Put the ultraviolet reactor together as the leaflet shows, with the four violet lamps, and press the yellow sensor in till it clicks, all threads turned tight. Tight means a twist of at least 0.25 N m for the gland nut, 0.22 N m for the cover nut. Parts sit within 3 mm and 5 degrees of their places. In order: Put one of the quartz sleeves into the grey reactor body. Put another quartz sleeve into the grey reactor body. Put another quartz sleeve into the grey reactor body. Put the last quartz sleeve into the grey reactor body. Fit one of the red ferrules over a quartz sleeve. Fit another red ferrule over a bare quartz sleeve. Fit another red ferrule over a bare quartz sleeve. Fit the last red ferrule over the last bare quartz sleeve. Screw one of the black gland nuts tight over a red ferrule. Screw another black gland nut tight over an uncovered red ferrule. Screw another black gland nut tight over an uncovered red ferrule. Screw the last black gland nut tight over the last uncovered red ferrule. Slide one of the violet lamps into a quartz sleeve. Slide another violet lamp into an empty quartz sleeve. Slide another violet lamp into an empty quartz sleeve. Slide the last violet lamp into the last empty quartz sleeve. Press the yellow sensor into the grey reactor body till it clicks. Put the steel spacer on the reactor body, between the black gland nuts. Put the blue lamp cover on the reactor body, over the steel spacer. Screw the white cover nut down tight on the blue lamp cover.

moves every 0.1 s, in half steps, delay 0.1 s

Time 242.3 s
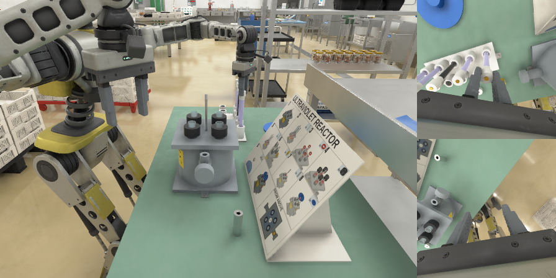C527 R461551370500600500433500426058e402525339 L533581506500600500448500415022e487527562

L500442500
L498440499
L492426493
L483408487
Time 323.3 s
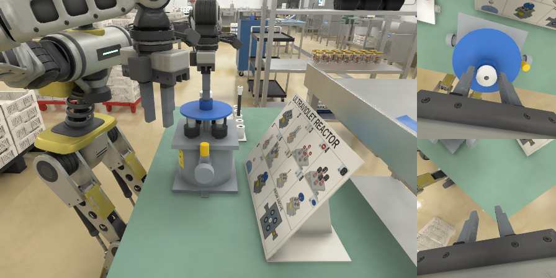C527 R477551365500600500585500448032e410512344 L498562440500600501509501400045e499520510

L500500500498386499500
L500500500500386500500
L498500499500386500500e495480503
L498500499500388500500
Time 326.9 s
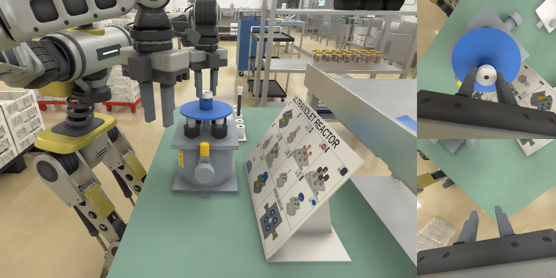C527 R477551365500600500585500448032e410512344 L498562440500600500587500550035e497513512

L500500500500614500500
L500500500500614500500
L500500500500614500500
L500500500500614500500
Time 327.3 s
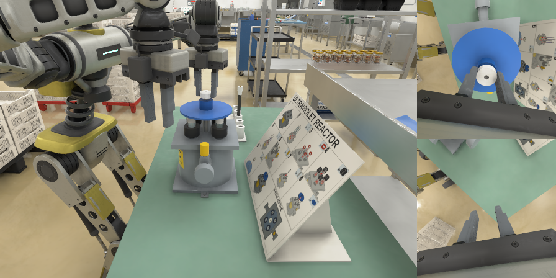C527 R477551365500600500585500448032e410512344 L498562440500600500590500456035e498516511

L502500501500614500500
L502500501500614500500
L502500501500614500500
L502500501500614500500
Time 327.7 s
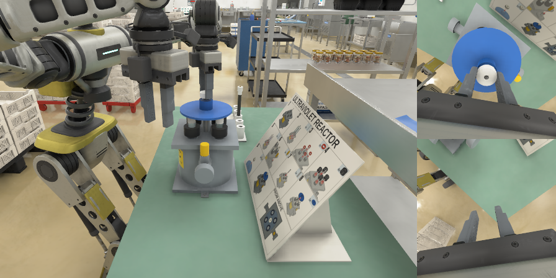C527 R477551365500600500585500448032e410512344 L498562440500600500524500403035e499520511

L502500501500614500500
L502500501500614500500e500502500
L502500501500614500500
L502500501500614500500
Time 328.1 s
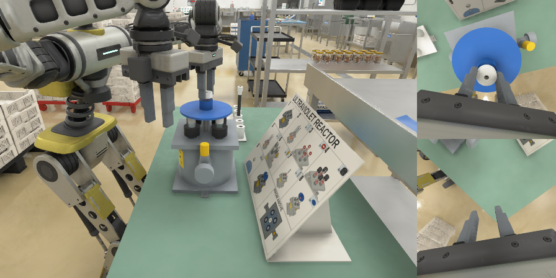C527 R477551365500600500585500448032e410512344 L498562440500600500441500419035e499522510

L500500500500606500500
L500500500500566500500
hold
hold
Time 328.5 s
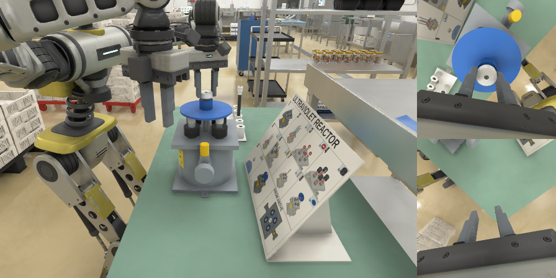C527 R477551365500600500585500448032e410512344 L498563440500600500406500467035e500523510

L500500500500500500500
L502500501500492500510
L502500501500452500500
L500500500500408500500
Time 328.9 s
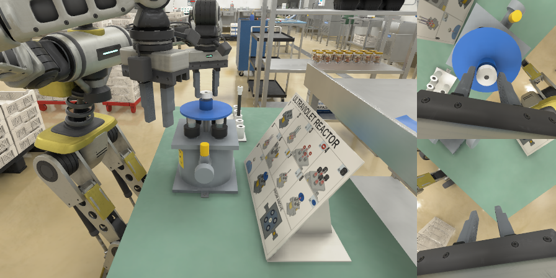C527 R477551365500600500585500448032e410512344 L498563440500600500408500461045e500523510

L498500499500388500500
L500500500500384500500
L500500500500384500500
L500500500500384500500
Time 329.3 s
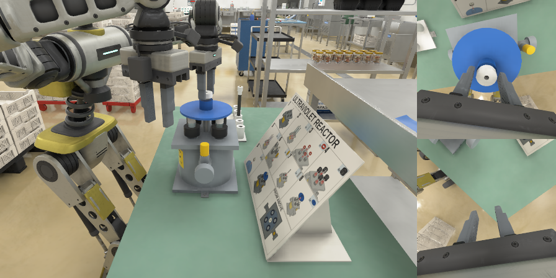C527 R477551365500600500585500448032e410512344 L498563440500600500468500405045e499522510

L500500500500384500500
L500500500498384499500e496480505
L500500500498384499500
L499498502500384500500
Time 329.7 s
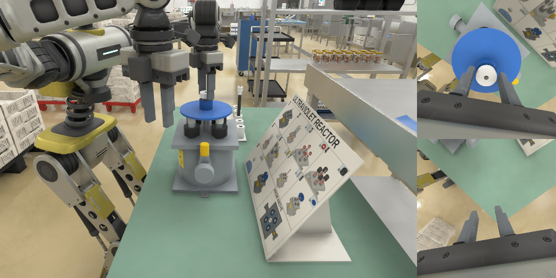C527 R477551365500600500585500448032e410512344 L498563440501600500553500415045e499519511

L500500500500384500500
L500500500500384500500
L498500499500384500500
L500500500500384500500
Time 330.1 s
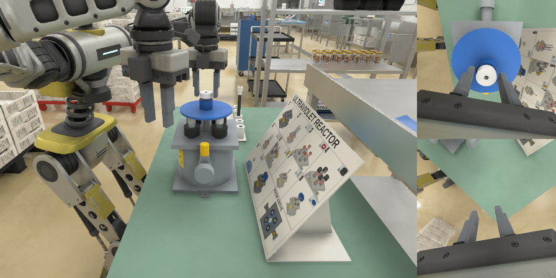C527 R477551365500600500585500448032e410512344 L498563440500600500599500487045e498516511

L500500500500384500500
L500500500498384499500
L500500500498384499500
L500500500500384500500e492476500
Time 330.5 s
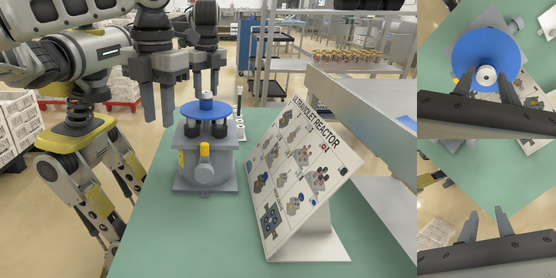C527 R477551365500600500585500448032e410512344 L498563440500600500580500561045e497513512

L500500500500384500500
L501498498500384500500
L500500500500384500500
L500500500500384500500
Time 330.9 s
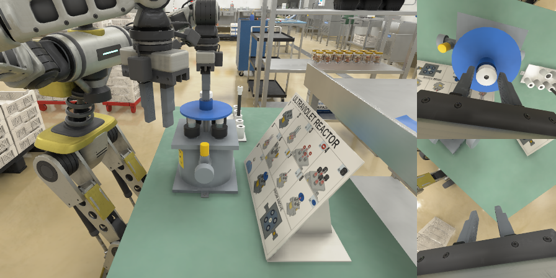C527 R477551365500600500585500448032e410512344 L498562440500600500492500600045e496508512

L500500500500384500500
L500500500500392500500
L500500500500434500500
L500500500500478500500
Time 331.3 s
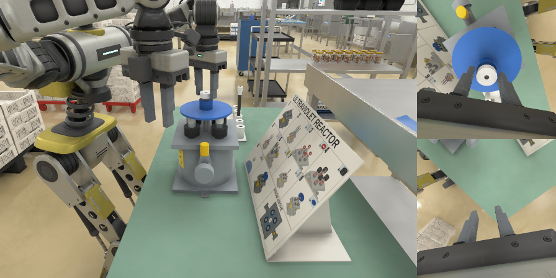C527 R477551365500600500585500448032e410512344 L498563440500600500422500563045e494504512

hold
hold
L500500500500550500460
L500500500500598500460
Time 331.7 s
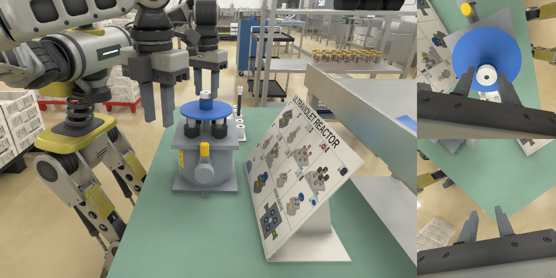C527 R477551365500600500585500448032e410512344 L498562440500600500423500564045e494503511

L500502500500614500463
L500502500500616500500e506514500
L500502500500616500500
L500502500500616500500
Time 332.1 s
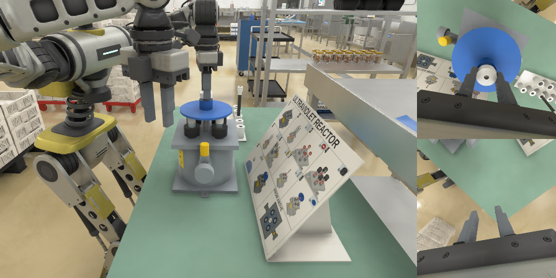C527 R477551365500600500585500448032e410512344 L498562440500600500499500600035e495507512

L500502500500616500500
L500502500500616500500
L500500500502616501500
L500500500502616501500
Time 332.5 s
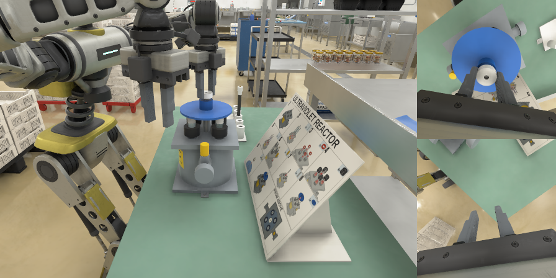C527 R477551365500600500585500448032e410512344 L498563440500600500577500564035e497512512

L500500500500616500500
L500500500500616500500
L500500500500618500500
L500500500500618500500
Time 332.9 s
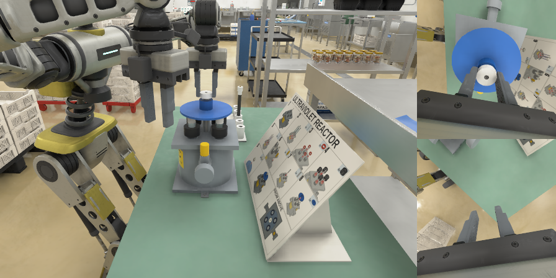C527 R477551365500600500585500448032e410512344 L498563440500600500598500481035e498516511

L500500500500616500500
L500500500500616500500e501506502
L500500500500616500500
L500502500500616500500
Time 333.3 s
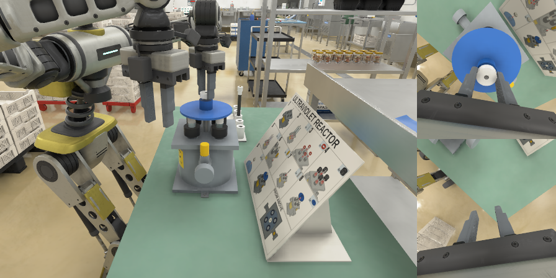C527 R477551365500600500585500448032e410512344 L498563440500600500557500418035e499519511

L500502500500616500500
L502502501500616500500
L500502500500616500500
L500502500500616500500
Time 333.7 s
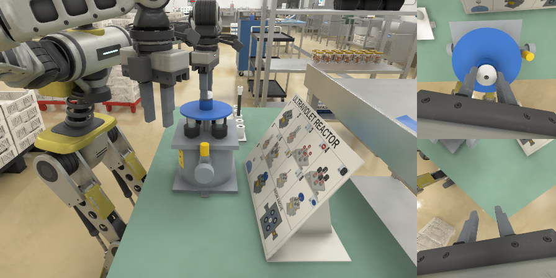C527 R477551365500600500585500448032e410512344 L498563440500600500462500408035e499521510

L500502500500616500500
L500502500500608500500
L500500500500568500500
L500500500500524500500
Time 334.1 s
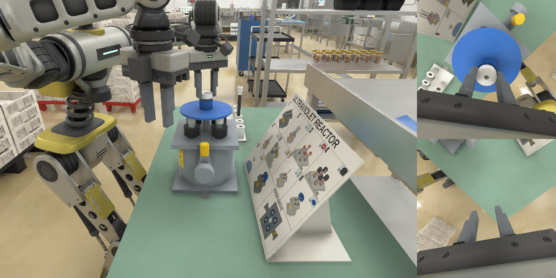C527 R477551365500600500585500448032e410512344 L498563440500600500407500464035e500524510

hold
hold
L500500500500450500510
L500500500500402500500
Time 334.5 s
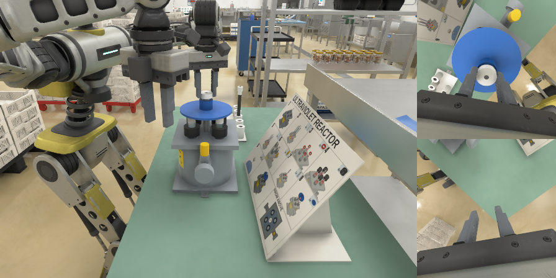C527 R477551365500600500585500448032e410512344 L498563440500600500407500463037e500524510

L502500501500386500500
L502500501500384500500e498484508
L500500500500384500500
L500500500500384500500
